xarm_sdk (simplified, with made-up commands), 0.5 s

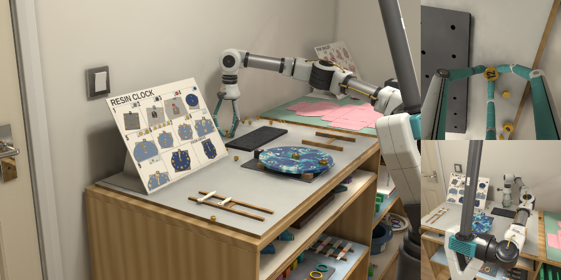R 785 -20 860, 0 0 -100, 95 -32 0, 27, tips 0 -19 200, 17 10 200, -18 11 200. Base. Camera -316 1467 1418, 60 -74 -30, -78 -63 0
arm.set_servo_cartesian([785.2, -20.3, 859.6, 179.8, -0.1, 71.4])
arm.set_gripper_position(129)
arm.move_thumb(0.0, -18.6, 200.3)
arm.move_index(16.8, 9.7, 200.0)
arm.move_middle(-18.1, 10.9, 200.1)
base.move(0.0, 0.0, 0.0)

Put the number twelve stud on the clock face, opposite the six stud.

arm.set_servo_cartesian([785.1, -20.5, 874.0, 179.8, -0.1, 71.4])
arm.set_gripper_position(48)
arm.move_thumb(0.0, -8.6, 196.3)
arm.move_index(6.8, 4.7, 196.0)
arm.move_middle(-7.1, 3.9, 196.1)
base.move(0.0, -0.2, 0.0)
